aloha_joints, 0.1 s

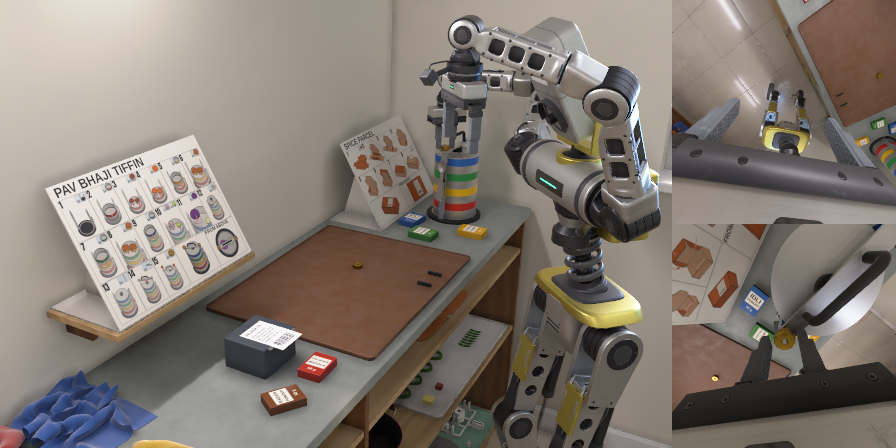R joints 57 136 -66 93 113 -88 49, 99 -636 259, 1 0 -100, -100 -3 -1, 34. L joints 158 13 -130 67 -26 106 -141, 389 109 507, 0 0 -100, 0 -100 0, 110. Torso joints 478. Base. Camera 1001 1452 928, -24 -89 -38, -97 26 0
[2.757, 0.224, -2.265, 1.170, -0.452, 1.851, -2.461, 1.00, 1.002, 2.378, -1.159, 1.621, 1.976, -1.540, 0.860, 0.31, 0.478, 0.000, 0.000, 0.000]

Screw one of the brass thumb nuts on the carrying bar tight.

[2.757, 0.224, -2.265, 1.170, -0.453, 1.851, -2.461, 1.00, 1.064, 2.355, -1.154, 1.616, 1.932, -1.591, 0.424, 0.31, 0.478, 0.000, 0.000, 0.000]
